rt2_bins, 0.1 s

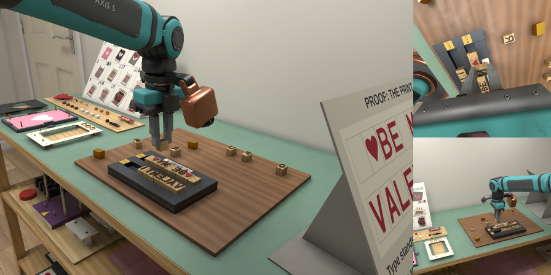R 751 -19 88, 1 0 -100, 92 -38 1, 23. Camera 192 -351 351, 86 34 -37, 38 -92 3

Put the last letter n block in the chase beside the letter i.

0 122 132 124 128 128 129 255
